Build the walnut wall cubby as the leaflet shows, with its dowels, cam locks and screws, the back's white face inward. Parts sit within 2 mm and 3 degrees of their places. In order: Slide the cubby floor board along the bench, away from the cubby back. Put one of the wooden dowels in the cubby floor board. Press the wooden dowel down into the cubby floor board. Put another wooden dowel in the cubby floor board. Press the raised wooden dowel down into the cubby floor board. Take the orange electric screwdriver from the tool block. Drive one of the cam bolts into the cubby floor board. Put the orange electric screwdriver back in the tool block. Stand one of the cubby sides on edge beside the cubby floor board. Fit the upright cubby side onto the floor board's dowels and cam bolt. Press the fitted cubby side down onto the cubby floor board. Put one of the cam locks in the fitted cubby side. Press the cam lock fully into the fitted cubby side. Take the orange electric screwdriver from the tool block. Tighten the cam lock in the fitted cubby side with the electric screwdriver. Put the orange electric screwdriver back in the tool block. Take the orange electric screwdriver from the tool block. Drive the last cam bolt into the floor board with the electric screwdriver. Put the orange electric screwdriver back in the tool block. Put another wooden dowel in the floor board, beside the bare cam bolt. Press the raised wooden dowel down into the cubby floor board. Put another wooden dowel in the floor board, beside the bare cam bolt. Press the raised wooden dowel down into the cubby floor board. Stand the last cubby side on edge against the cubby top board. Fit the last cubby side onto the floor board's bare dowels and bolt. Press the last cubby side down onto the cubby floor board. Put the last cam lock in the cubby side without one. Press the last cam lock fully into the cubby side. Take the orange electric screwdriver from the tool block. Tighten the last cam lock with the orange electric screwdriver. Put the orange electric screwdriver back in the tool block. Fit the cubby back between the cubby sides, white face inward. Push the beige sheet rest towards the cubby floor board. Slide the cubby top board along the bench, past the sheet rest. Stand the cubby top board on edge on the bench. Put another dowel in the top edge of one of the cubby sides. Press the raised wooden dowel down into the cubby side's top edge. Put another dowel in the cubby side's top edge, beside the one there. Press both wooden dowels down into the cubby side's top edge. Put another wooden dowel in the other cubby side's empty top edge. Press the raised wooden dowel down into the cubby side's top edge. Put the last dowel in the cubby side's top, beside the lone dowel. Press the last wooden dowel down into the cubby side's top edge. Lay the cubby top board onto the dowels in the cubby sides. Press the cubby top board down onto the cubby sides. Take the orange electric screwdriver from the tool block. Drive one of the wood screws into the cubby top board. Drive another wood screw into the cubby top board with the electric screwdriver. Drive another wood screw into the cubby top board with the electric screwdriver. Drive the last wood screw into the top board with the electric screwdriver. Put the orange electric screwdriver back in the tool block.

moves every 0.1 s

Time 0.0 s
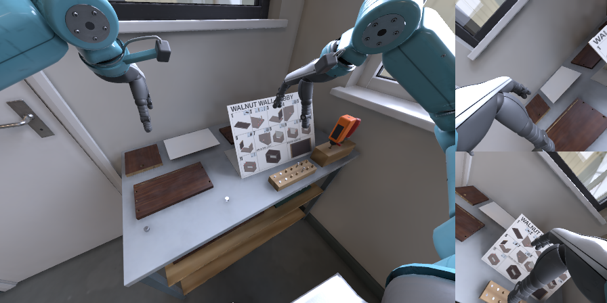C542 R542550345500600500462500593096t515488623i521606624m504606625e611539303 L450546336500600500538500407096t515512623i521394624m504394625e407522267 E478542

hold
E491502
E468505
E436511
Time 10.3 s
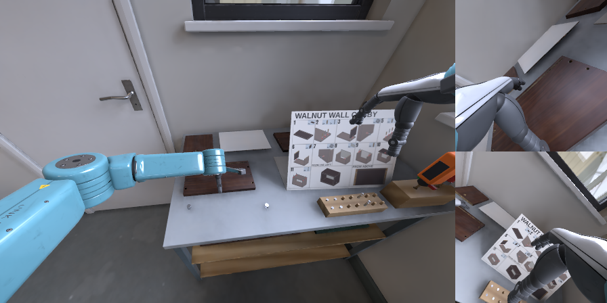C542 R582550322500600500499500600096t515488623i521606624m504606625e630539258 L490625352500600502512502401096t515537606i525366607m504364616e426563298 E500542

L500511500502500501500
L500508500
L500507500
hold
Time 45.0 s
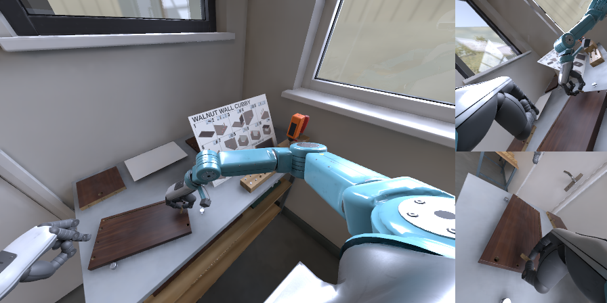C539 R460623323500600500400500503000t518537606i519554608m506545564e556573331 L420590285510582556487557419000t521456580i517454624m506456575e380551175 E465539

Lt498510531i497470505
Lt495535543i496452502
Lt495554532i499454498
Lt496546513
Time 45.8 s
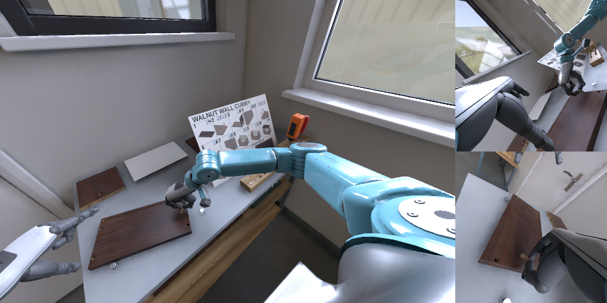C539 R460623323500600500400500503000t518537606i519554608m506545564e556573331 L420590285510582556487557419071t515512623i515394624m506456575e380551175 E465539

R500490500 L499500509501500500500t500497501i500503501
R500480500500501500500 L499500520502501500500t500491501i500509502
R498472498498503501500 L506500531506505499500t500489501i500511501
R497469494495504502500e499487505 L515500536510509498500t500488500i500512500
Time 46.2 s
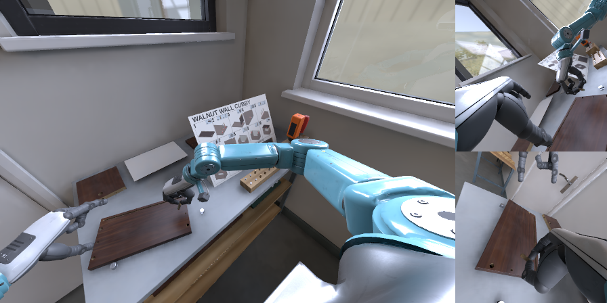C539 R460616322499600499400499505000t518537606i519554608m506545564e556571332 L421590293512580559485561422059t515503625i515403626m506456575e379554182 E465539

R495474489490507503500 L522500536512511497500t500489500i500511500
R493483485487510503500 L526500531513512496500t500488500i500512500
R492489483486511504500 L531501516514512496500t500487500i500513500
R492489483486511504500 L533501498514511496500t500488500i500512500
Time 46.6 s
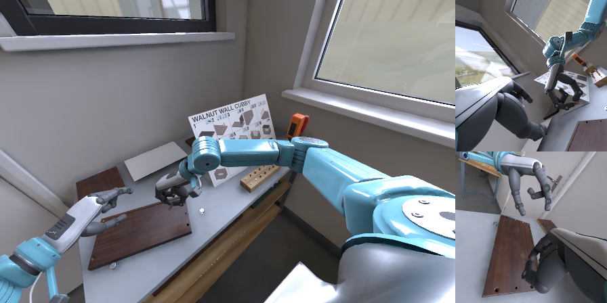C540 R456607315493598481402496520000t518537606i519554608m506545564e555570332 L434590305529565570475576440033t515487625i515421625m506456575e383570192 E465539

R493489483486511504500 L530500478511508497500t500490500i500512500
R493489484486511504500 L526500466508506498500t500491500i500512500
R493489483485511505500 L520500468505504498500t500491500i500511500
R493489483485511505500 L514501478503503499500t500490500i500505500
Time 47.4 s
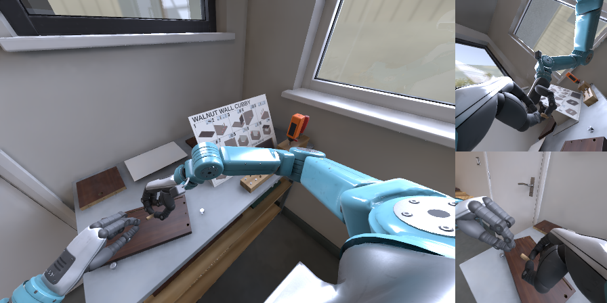C539 R450599301473583452412499548000t518537606i519554608m506545564e555577330 L446590292537556574472583451000t516465623i516444623m506456573e391583180 E465539

R499498496496503501500 Lt499507502i498490503m500500502
R499499499i501496498 L500500500t499505502m500500501
hold
hold
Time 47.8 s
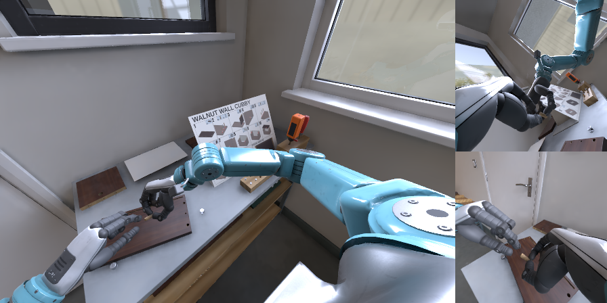C539 R450598301471582450413500549000t518537606i519554608m506545564e554577329 L446590292537556574472583451007t515469625i515438625m506456574e391583180 E465539

Lt500501500
Li500499500
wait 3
L501501502501499500500
L502502504503498500500
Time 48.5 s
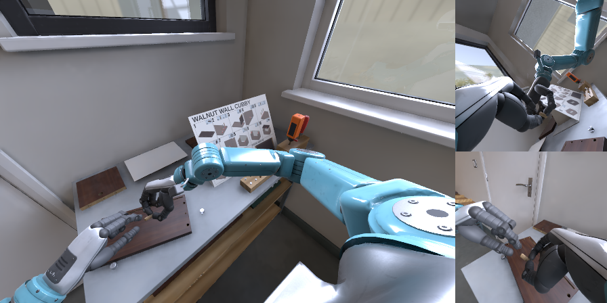C539 R450598301472582450413500549000t518537606i519554608m506545564e554577329 L446590292536555575473583452008t515470624i515437625m506456574e391584180 E465539

L504504505503498500500
L504504506502499500500
L504504507
L503504506501500500500
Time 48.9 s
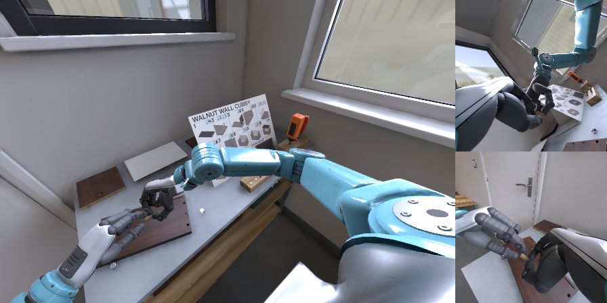C539 R450598301472582450413500549000t518537606i519554608m506545564e554577329 L448592295535553577474585454008t515470624i515437625m506456574e394588182 E465539

L503504505
L502504505
hold
hold
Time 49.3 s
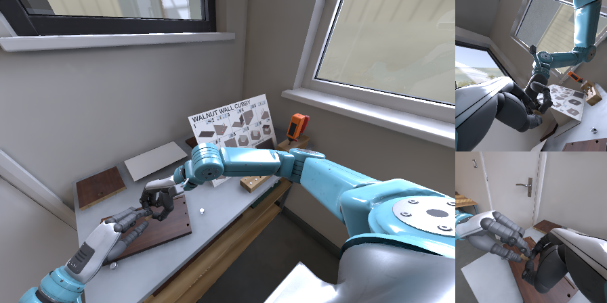C539 R450598301472582450413500549000t518537606i519554608m506545564e554577329 L448593297535553577474585454008t515470624i515437625m506456574e395590183 E465539

hold
Lt500497500i500502500
Lt500495500i500504500
Lt500495500
Lt500495500i500504500
Lt500495500i500504500
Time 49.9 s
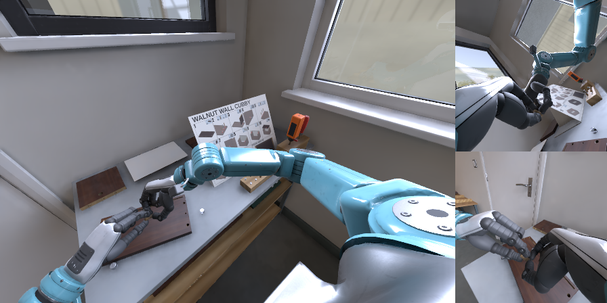C539 R450598301472582450413500549000t518537606i519554608m506545564e554577329 L448593297535553577474585454002t515465624i516441625m506456574e395590183 E465539

Lt500495500i500504500
Lt500500499
Lt501496498i501504498
Lt501491497i502508497m500500497
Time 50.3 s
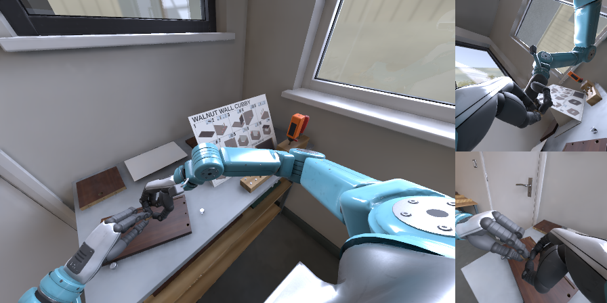C539 R450598301472582450413500549000t518537606i519554608m506545564e554577329 L448593296535553577474585454000t515463624i516444626m506456574e395590183 E465539

Lt501487496i502511496
Lm500500497
Lm500500497
Lm500500497
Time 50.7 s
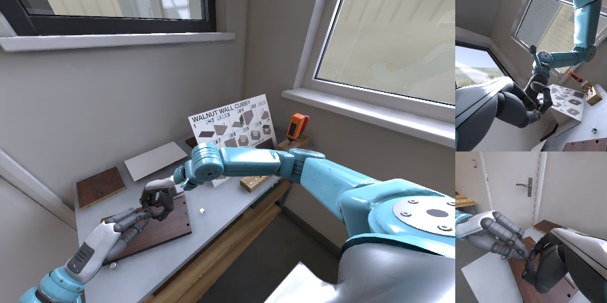C539 R450598301472582450413500549000t518537606i519554608m506545564e554577329 L448593297535553577474585454000t515462624i516444625m506456570e395590183 E465539

Lm500500497
hold
Lt501492498i502505498m500500497
Li502506498
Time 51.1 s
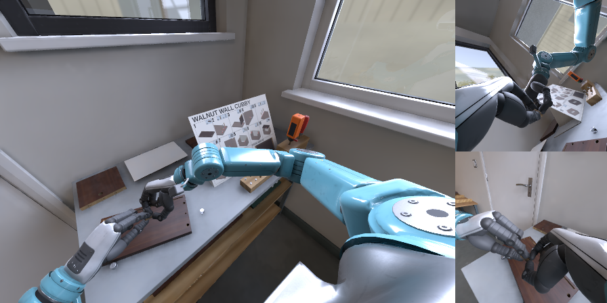C539 R450598301472582450413500549000t518537606i519554608m506545564e554577329 L448593297535553577474585454000t515462624i517443625m507456566e395590183 E465539

hold
hold
hold
hold
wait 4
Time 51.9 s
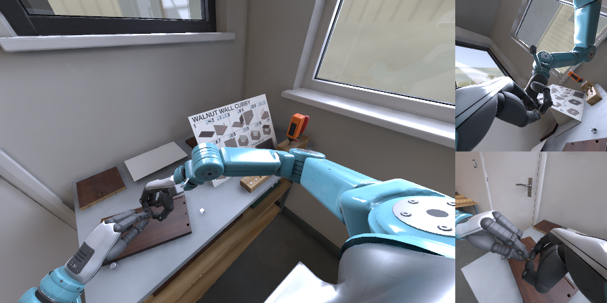C539 R450598301471582450413500549000t518537606i519554608m506545564e554577329 L448593296535553577474585454000t515461624i518443626m507456566e395590183 E465539

Rt500502500i500498499
Rt499500500i500499500
Rt500499500i500501500
Rt500498500i500502500
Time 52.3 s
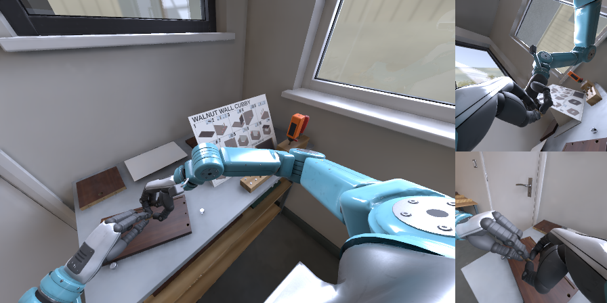C539 R450598301471582450413500549000t517535607i519555608m506545564e554577329 L448593296535553577474585454000t515461624i518443626m507456566e395590183 E465539

Rt501498500i500503500
Rt501497501i500503500
Rt500492500i499510500m500499504
Rm500499507
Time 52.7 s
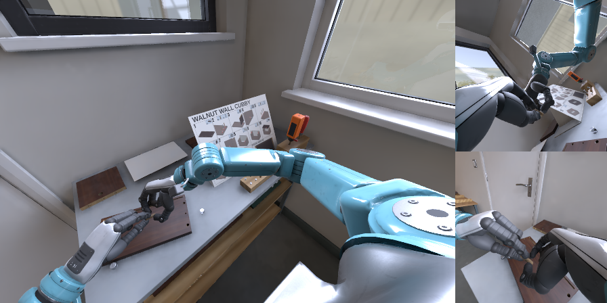C539 R450598301472582450413500549008t518530607i519562608m506544566e554577329 L448593296535553577474585454000t515461624i518443626m507456566e395590183 E465539

Rt500496499m500499507
Ri499502500m500500506
Rt500501500
hold
hold
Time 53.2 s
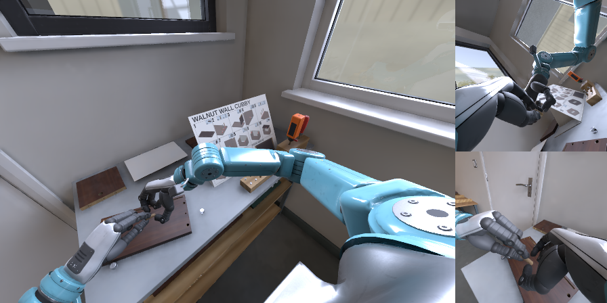C539 R450598301472582450413500549012t518528606i518566608m506544574e554577329 L448593296535553577474585454000t515461624i518443626m507456566e395590183 E465539

Rm500500501
R501497501
R503492504
R504488508
R505486509
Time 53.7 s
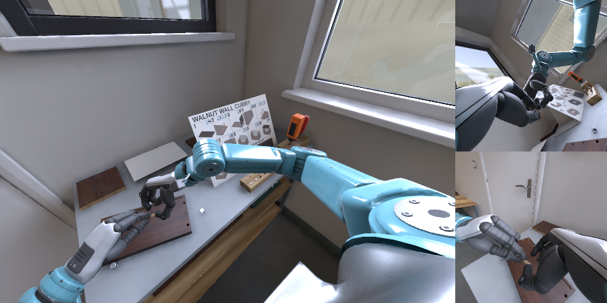C539 R451595302471582450413500549011t518528606i518566608m506543574e555576330 L448593297535553577474585454000t515461624i518443626m507456566e395590183 E465539

R505487509
R505487507
R503491505
R501496503
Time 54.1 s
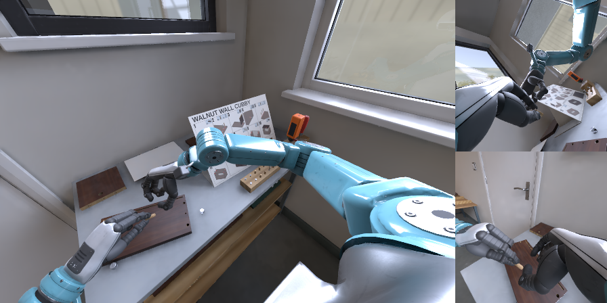C539 R453590305471582450413500549011t518528606i518566608m506543574e557573331 L448593296535553577474585454000t515461624i518443626m507456566e395590183 E465539

R500499501
hold
hold
R508498502 L501500510497498500500
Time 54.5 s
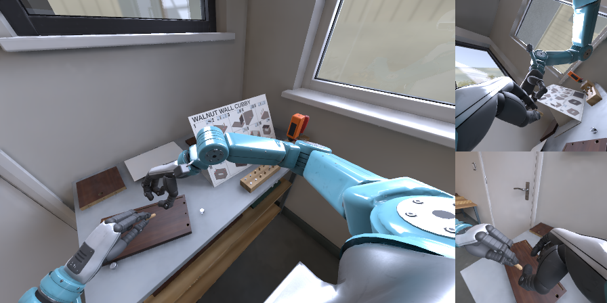C539 R453590306472582450413500549011t518528606i518566608m506543574e557572331 L448593296535553577474585454000t515461624i518443626m507456566e395590183 E465539

R518495504 L501500521494496501500
R530492507 L502501533490495502500e480473545
R538490508 L501501541486493502500e480464556
R543488510 L501500542485492502500e485460559
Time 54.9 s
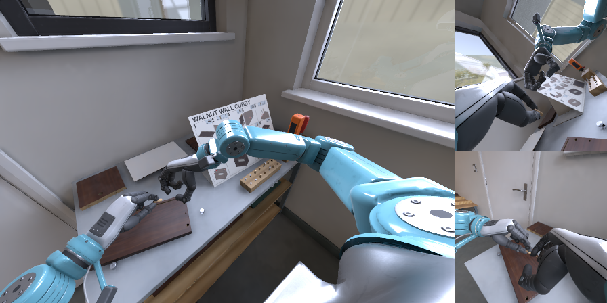C539 R466586309471582450413500550011t518528606i518566608m506543574e569569331 L448593311528565571477576439000t515461624i518443626m507456566e389581200 E465539

R546488511 L503501539484492502500e493461557
R547487511 L504500534483491503500e499462552
R546487510 L506499529483491503500e504462548
R544488509 L507498523484492503500
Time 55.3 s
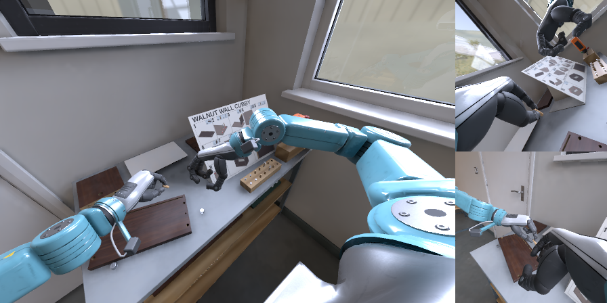C539 R486581313471582450413500550011t518528606i518566608m506543574e590558325 L450594325517581556483558421000t515461624i518443626m507456566e388565222 E465539

R539489509 L506498521484491502500
R530491507 L506498520483491502500
R520494505 L507499519483492503500
R511498503 L508503516484492503500
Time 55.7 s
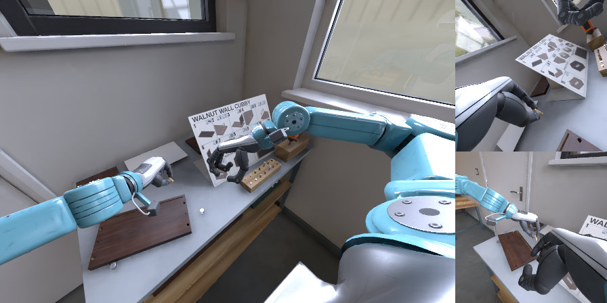C539 R497577316471582450413500549011t518528606i518566608m506543574e603548317 L452594332509593537492537407000t515461624i518443626m507456566e394552238 E465539

L509508511484491502500
L510515504484491502500
L510522497484492503500
L511527492485492503500e520500517
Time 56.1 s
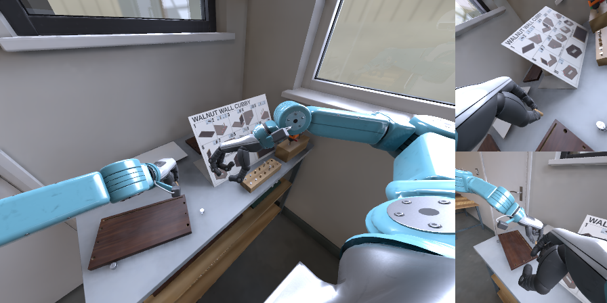C539 R498577316472582450413500549011t518528606i518566608m506543574e604547316 L456602332502599515503514401000t515461624i518443626m507456566e403547249 E465539

L510530490487492502500e519504515
L507528493491495501500
L504525496495498500500
L501517499498499500500
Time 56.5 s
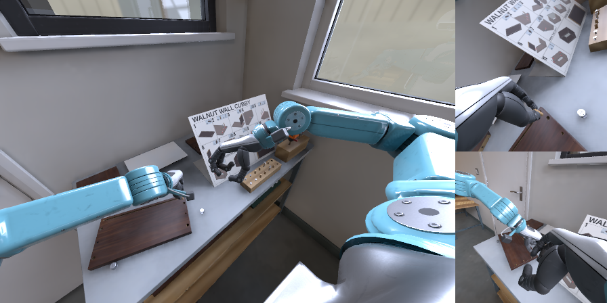C539 R498578316472582450413500549011t518528606i518566608m506543574e604547316 L459613329501600503510503401000t515461624i518443626m507456566e408551253 E465539

L501511499
L500505500
hold
hold
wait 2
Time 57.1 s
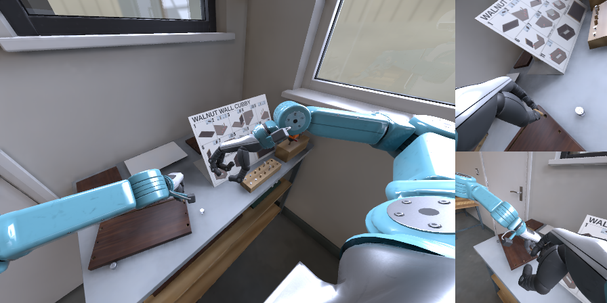C539 R498578316472582450413500549011t518528606i518566608m506543574e604547316 L459615329501600503510503401000t515461624i518443626m507456566e409553253 E465539

L500503500
L500506500
L500507500
L500505501
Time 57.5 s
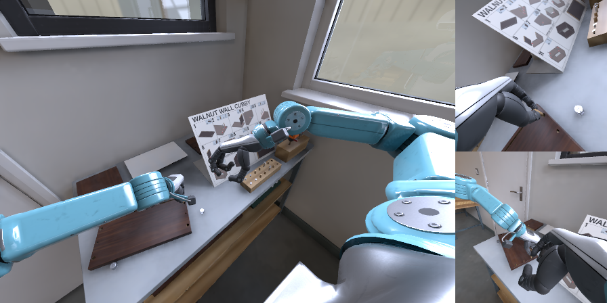C539 R498578316472582450413500549011t518528606i518566608m506543574e604547316 L459617329501600503510503401000t515461624i518443626m507456566e409554253 E465539

L500503501
hold
hold
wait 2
L500502500
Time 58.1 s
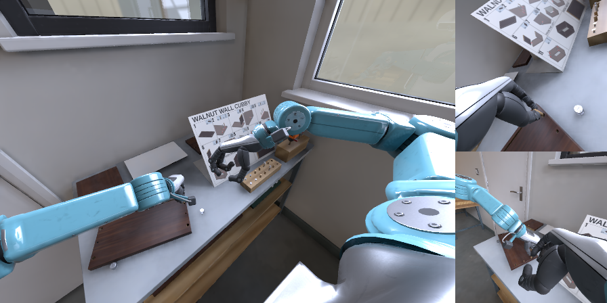C539 R498578316472582450413500549011t518528606i518566608m506543574e604547316 L459618329501600503510503401000t515461624i518443626m507456566e409554253 E465539

L499504500
L499505500
L500504500
hold
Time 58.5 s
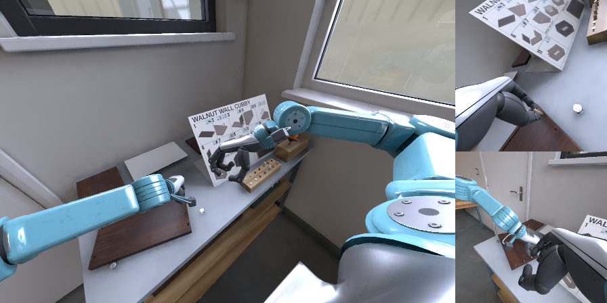C539 R498578316472582450413500549011t518528606i518566608m506543574e604547316 L459620329501600503510503401000t515461624i518443625m507456566e409555253 E465539

L499503500
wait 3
Lt500496499i500503499
Lt501500500i500501500
Lt500501500i500499500
Lt500502500i500498500
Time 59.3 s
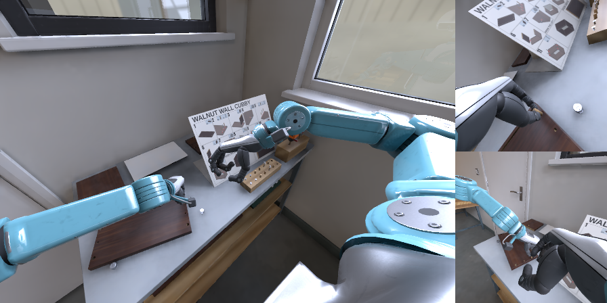C539 R498578316472582450413500549011t518528606i518566608m506543574e604547316 L458620329501600503510503401000t515462625i518442626m507456566e409556253 E465539

Lt500502500i500498500
Lt500503500i500497500
Lt500505500i499497500m500500502
Lm500501505
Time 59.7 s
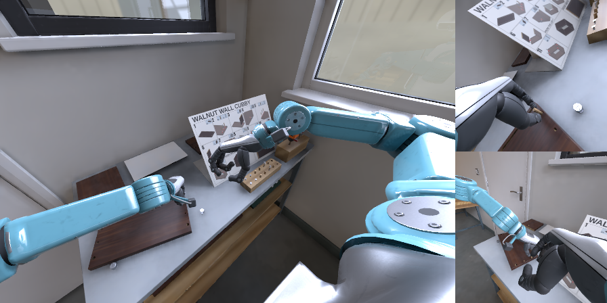C539 R498578316472582450413500549011t518528606i518566608m506543574e604547316 L458620329501600503510503401004t515467625i517439626m507456567e410556253 E465539

Li498499500m500500506
Li499499500m500500505
Lm500500502
Li499500500m500500502
L500496500m500500502
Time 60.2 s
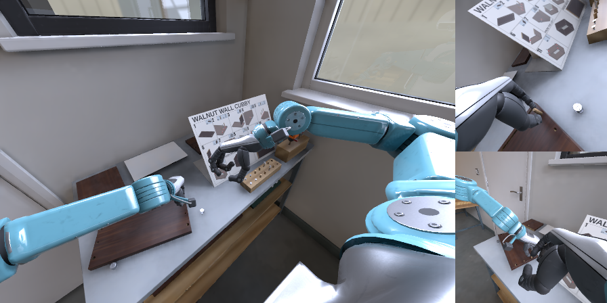C539 R498578316472582450413500549011t518528606i518566608m506543574e604547316 L458620329501600503510503401006t515468624i516438626m507457572e410556253 E465539

L500489500
L500487496e496489500
L501493491
L501501490
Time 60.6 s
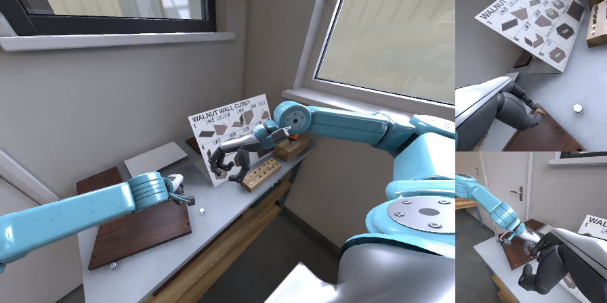C539 R498577316472582450413500549011t518528606i518566608m506543574e604547316 L459616328500600503510503401006t515468624i515438626m507457574e408552252 E465539

L500506494
L500509498
L500512499
L500514499
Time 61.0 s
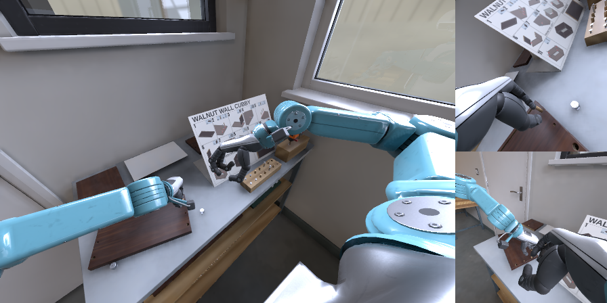C539 R498577316472582450413500549011t518528606i518566608m506543574e604547316 L458618326500600504510504401007t515468624i515437626m507456574e407554252 E465539

L501514498
L501507500i500501499
hold
hold
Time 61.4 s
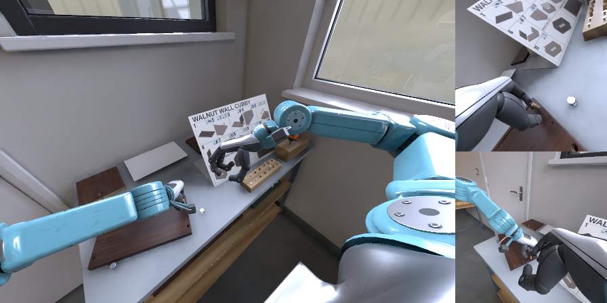C539 R498577316472582450413500549011t518528606i518566608m506543574e604547316 L459622326501600503510503401006t515468624i515437625m507456574e408556252 E465539

hold
L501490500i500501500
L500480500
L500476500
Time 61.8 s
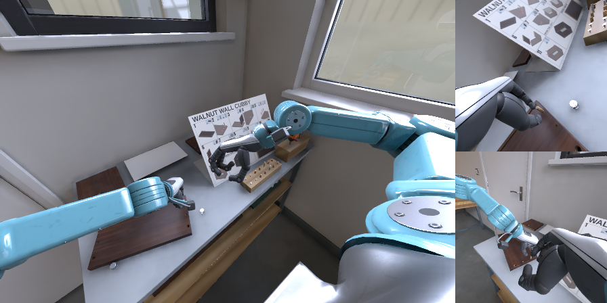C539 R498577316471582450413500549011t518528606i518566608m506543574e604547316 L459617326501600503510503401006t515468624i515438625m507456574e407554252 E465539

L500479500e498485500
L500487500
hold
hold
hold
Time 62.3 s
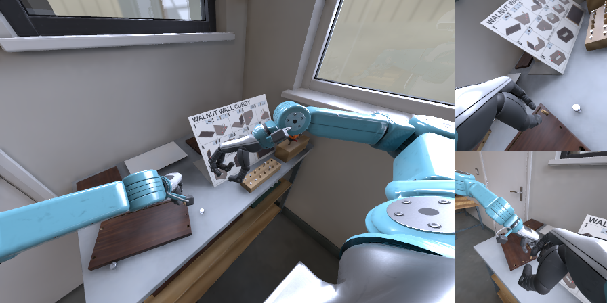C539 R498578316472582450413500549011t518528606i518566608m506543574e604547316 L459613326501600503510503401006t515468624i515438625m507456574e407550252 E465539

Lt501500500i500499500
Lt515494500i499489501m499501504
Lt539478491i500462498m498491530
Lt548460476i506435485m496449551
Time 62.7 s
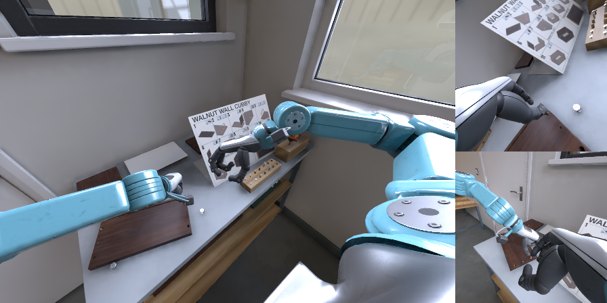C539 R498578316472582450413500549011t518528606i518566608m506543574e604547316 L459613326501600503510503401008t543456621i515413626m505454595e407550252 E465539

Lt534448461i507439477m497404531
Lt503447456i510463479m500406498
Lt491465470i507484486
Lt492485487i504493493m502482487
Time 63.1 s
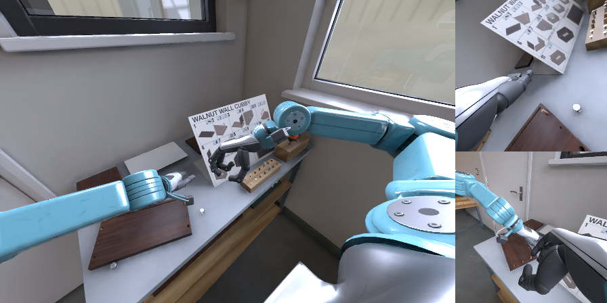C539 R498578316472582450413500549011t518528606i518566608m506543574e604547316 L459613326501600503510503401026t561399575i525362602m504354609e407550252 E465539

Lt496499501i498506506m500499499
Lt497514510i491536524m499537517
Lt488529514i491570527m500586506
Lt477541508i495575515m502592469
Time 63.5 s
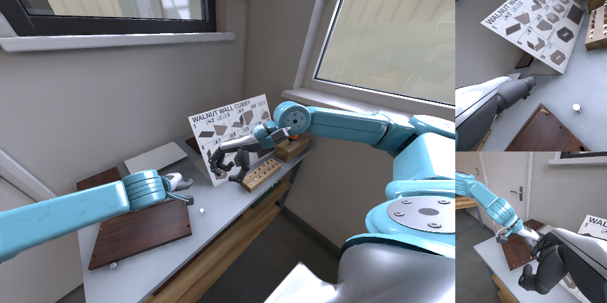C539 R498578316472582450413500549011t518528606i518566608m506543574e604547316 L459613326501600503510503401000t554411586i517396624m504396625e407550252 E465539

Lt468544495i500555501m503561453
hold
Lt488516497
Lt495504499i500505499m500501494
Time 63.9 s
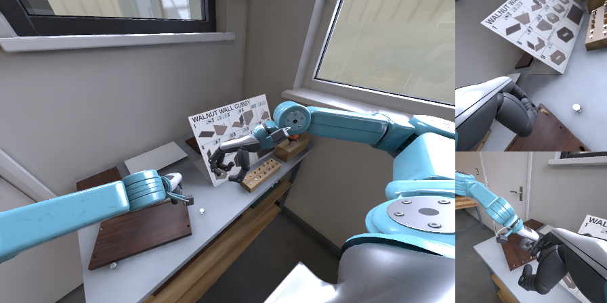C539 R498578316472582450413500549011t518528606i518566608m506543574e604547316 L459613326501600503510503401000t524454582i517450625m506457578e407550252 E465539

Lt498502499i500502500
L500498501501503500500i500502499m500500497
L499497501503506499500
L499496502505510498500t499501499
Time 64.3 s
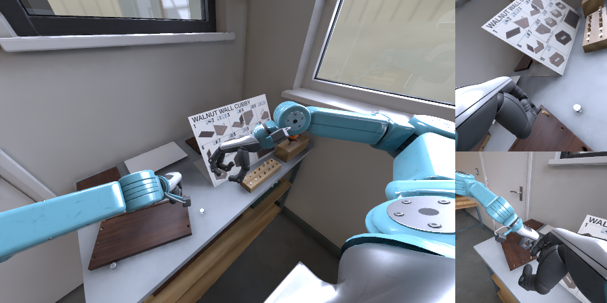C539 R498578316472582450413500549011t518528606i518566608m506543574e604547316 L459612326501600505506505400000t522455581i517452624m506457575e406550251 E465539

L499495502506513497500
L499494503506515497500
L498494503507516497500
L498494503507517496500
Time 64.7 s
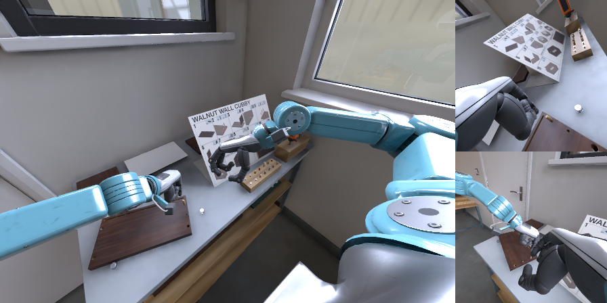C539 R498578316471582450413500549011t518528606i518566608m506543574e604547316 L458609328508599514482515403000t521456580i517452624m506457574e401551246 E465539

L499494503507517496500
L499494504506515497500e493491494
L499497503506514497500e495490497
L499505502505510498500
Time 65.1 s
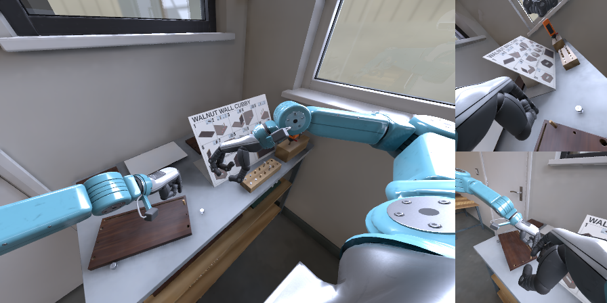C539 R498577316471582450413500549011t518528606i518566608m506543574e604547316 L458607329515597520465524410000t521456580i517452624m506457574e398548244 E465539

L498513501503506498500
L499514501
L500510500
L501505500
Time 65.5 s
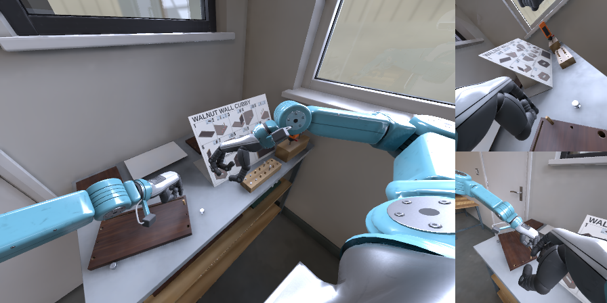C539 R498577316472582450413500549011t518528606i518566608m506543574e604547316 L458612330518596522460527412000t521456580i517452624m506457574e398550243 E465539

hold
hold
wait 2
L502503498
L504507496
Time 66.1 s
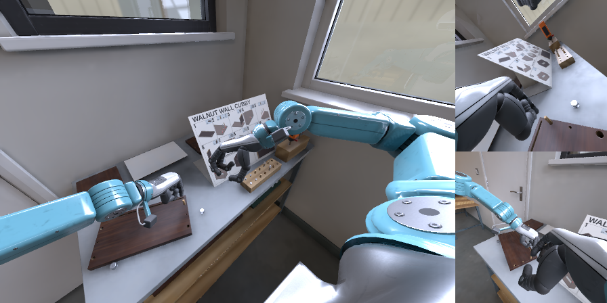C539 R498577316472582450413500549011t518528606i518566608m506543574e604547316 L459612329518596522460527412000t521456580i517452624m506457574e398551243 E465539

L503509496
L502508498
L501508500
L500508500
